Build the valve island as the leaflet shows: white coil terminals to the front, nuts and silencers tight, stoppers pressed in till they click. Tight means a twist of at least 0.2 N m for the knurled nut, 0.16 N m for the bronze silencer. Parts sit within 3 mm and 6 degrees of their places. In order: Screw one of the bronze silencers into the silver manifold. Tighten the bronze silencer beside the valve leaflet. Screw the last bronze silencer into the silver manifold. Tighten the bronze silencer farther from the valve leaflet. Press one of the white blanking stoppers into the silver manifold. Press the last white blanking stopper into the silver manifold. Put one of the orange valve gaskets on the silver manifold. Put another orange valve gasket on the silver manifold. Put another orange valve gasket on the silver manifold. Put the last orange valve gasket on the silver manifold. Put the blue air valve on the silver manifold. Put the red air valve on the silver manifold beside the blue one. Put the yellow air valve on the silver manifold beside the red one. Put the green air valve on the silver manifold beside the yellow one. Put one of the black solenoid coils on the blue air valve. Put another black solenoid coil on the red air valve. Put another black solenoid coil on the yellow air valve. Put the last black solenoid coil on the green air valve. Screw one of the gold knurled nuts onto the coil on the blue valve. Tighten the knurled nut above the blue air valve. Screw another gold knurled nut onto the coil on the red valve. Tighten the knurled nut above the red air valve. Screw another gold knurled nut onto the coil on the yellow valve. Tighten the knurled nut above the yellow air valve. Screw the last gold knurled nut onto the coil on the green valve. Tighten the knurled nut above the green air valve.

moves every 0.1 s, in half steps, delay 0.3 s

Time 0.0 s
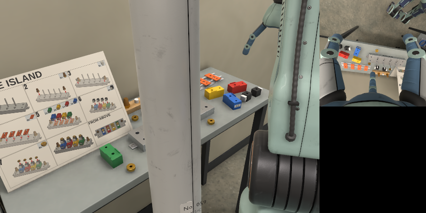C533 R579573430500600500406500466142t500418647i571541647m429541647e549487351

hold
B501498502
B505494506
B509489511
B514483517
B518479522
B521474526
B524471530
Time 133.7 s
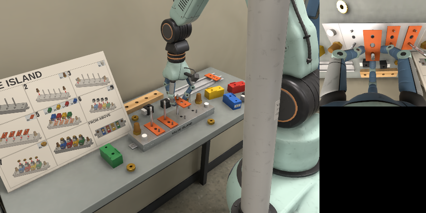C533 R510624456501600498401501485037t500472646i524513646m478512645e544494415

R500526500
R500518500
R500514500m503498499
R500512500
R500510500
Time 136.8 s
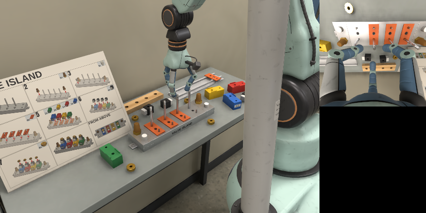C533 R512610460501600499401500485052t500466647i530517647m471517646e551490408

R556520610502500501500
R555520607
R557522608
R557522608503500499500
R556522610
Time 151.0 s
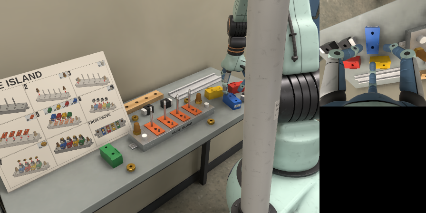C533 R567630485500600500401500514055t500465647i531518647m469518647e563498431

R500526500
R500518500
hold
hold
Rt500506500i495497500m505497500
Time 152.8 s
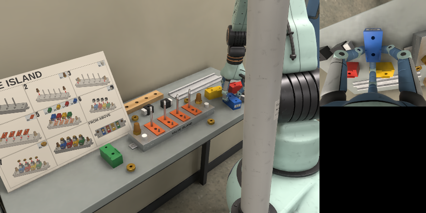C533 R567638485500600500401500514037t500474647i524514647m478513646e563502437

R500494500
R500484500
R500476500
R500472500
R500472500t500510496i488491495m510495496
R500482500t500511496i487490494m512494495
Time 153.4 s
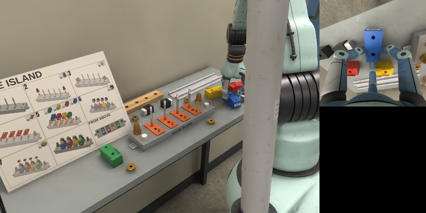C533 R567635485500600500401500514037t500474647i524514647m478513646e563501434

Rt500512495i485489493m513493494
Rm513493495
Rm512493495
R500496500
R500480500
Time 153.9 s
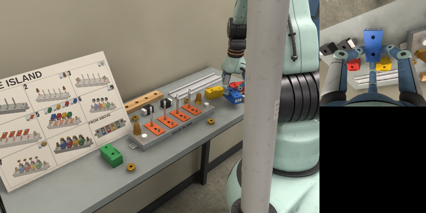C533 R567631485500600500401500514036t500474647i524514647m478513646e563499432

R500462500500498500500
R499442497500496500500
R495432496500496500500
R472440483498494499500
R445450467498492499500
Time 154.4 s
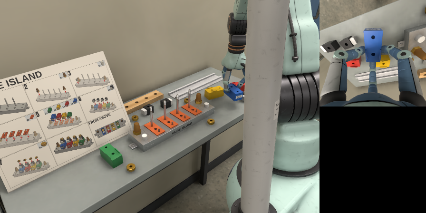C533 R567623485500600500401500512036t500474647i524514647m479513646e564495426

R419462451498492499500
R405474443498490499500
R400480440498490499500i486488493
R400482439497490501500
R398482438497490501500
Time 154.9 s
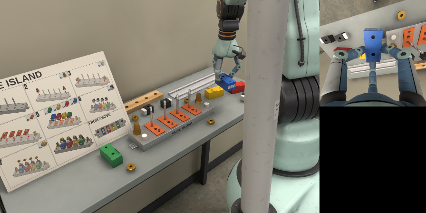C533 R550610475501600500400501505036t500474647i524514647m479512646e560489411

R397482437497490501500
R395482436497490501500
R396482439497490501500
R396482439497490501500
R396482439497490501500m510494496
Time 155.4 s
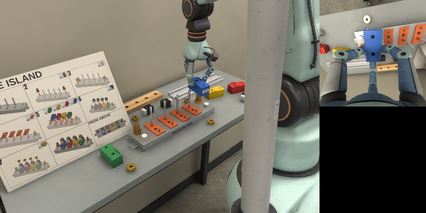C533 R522605458502600500400502496036t500474647i525514647m479512646e556487402

R400486439497490501500
R403494442497490501500
R424510454497492501500
R448522470
R473524486498498504500
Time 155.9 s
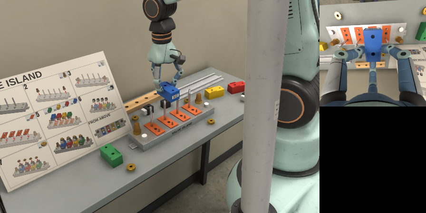C533 R494602441504600499401503487036t500474647i525514647m479512646e550488401

R491520496
R501512498
hold
hold
hold
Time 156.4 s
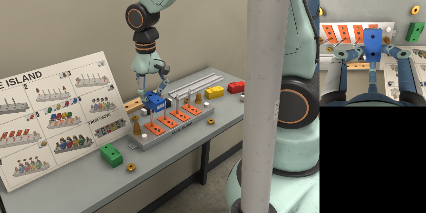C533 R487607437502600499401502485036t500474647i525514647m479512646e544490402

hold
R499504502496500498500m509494497
R498506504495502496500
R497508503
R498508499
R501508498
R500510500
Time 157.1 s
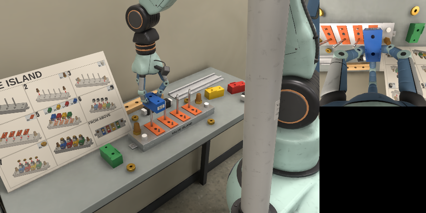C533 R487608437504600496401503485036t500474647i524514647m479512646e542491404

R500512500
R500514500
R500514500
R500512500
R500508500
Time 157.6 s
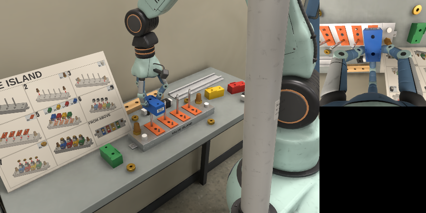C533 R487611437504600496401503485036t500474647i525514647m479512646e541492405

R502506501
R502504501t501512496m508494497
hold
hold
R500508500t501513495i485488492
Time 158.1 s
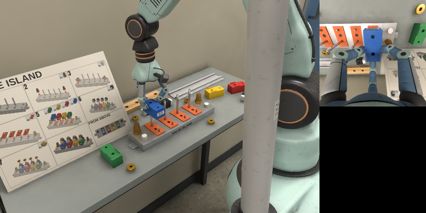C533 R487614437504600496401503485036t500474647i525514647m479512646e539493406

R500518500
R500530500
R500536500
R500536500
R500530500
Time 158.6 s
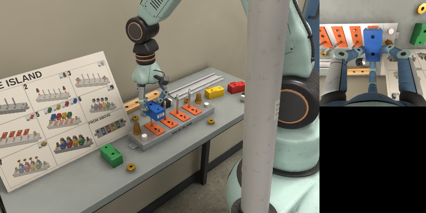C533 R487617437504600496401503485036t500474647i524514646m479512646e537494407

R500524500
R500520500
R500516500
R500514500
R500510500t501513495i486488493m508496497
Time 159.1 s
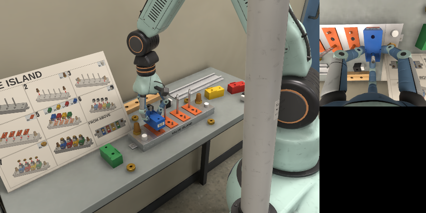C533 R487626437504600496401503485036t500474647i524514646m479512646e533497410

R500508500
hold
hold
R500502500t501510497i490490495m506497498
Rt500503499i496497499m502499499
